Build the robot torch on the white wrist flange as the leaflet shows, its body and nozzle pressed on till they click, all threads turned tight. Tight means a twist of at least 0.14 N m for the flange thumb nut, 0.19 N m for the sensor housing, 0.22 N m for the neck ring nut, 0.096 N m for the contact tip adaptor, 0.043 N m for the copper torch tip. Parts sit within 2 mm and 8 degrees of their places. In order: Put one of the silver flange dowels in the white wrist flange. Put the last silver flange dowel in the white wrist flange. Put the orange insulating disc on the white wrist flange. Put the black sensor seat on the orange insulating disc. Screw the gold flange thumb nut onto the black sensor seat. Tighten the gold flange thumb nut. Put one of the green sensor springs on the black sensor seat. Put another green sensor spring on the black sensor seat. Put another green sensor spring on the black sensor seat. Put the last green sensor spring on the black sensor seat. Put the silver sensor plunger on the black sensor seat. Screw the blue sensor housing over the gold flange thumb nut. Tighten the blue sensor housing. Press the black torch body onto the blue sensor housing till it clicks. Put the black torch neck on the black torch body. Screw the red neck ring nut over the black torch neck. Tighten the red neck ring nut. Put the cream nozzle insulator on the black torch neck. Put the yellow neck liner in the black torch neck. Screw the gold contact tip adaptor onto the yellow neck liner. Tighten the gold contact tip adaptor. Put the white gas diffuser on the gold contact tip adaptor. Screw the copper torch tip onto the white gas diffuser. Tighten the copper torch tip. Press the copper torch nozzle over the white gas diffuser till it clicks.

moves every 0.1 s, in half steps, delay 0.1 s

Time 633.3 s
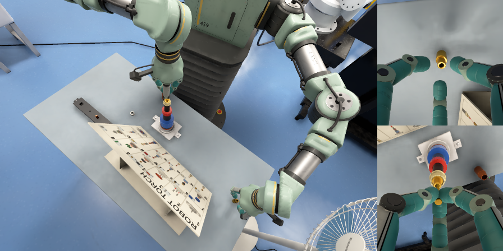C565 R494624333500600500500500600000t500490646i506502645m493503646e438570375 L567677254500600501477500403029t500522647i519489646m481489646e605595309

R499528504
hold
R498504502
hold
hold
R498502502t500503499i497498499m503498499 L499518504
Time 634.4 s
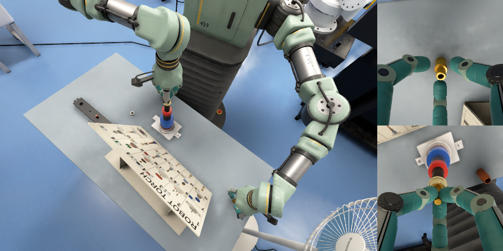C565 R494629333500600500500500600004t500488646i507503646m491504646e437574374 L566684254500600501477501403026t500521647i519489647m482489646e603599309

R499474504500502500500t500492500i509505500m492505500 L501504504t500495500i496502500m504502500
R493460509t500488500i510507500m490506500 Lt500495500i496502500
R467468526500506500500i510507501m491506501 Lt500495500i496502500m504502500
R437494546500510500500t500496500 Lt500495500i496502500m504502500
R413526564500514500500 Lt500500499i498501500m499500500
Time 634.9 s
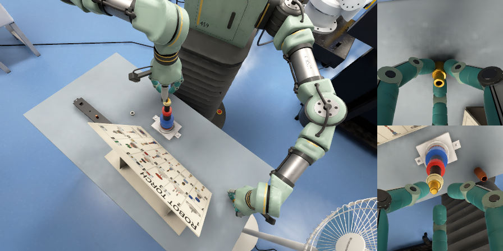C565 R492625335499600500502500600028t500475646i518510646m482510646e436572375 L566686254499600501477500403015t500514647i513492647m486491647e603601309

R400548571500516498500e411550578 Lt500495498i494504497m506504497
R399564574500516498500i501501500 Lt500490495i488507493m512507493
R399570574500516500500 Lt500488494i486508491m515508491
R403574573500516500500 Lt500491496i489506494m511506494
R403576573500516502500 Li490506494
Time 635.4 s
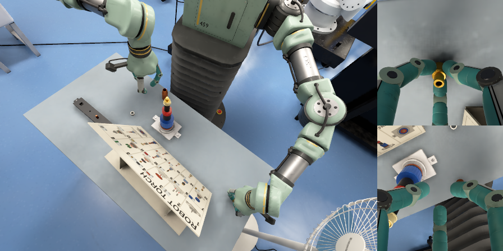C565 R474636348500600499512501599029t500477646i520511647m481511647e420580390 L566686254500600501477500403011t500512646i512493646m487492646e603601309

R407578573502516500500 Lt500492496
R408578568500516500500
R417574563500514500500
R427568556500512500500
R443560546500510502500
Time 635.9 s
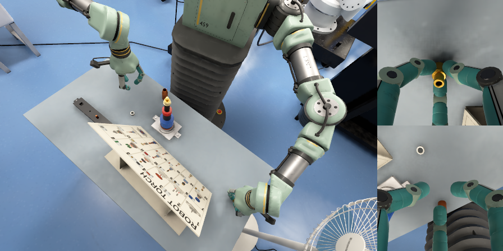C565 R456651361500600500523500597030t500477646i520512647m481511647e408590410 L566686254500600500477500403012t500512646i512493646m487492646e603601309

R458550536500508502500
R475532521500506502500
hold
R495506505500502500500
hold
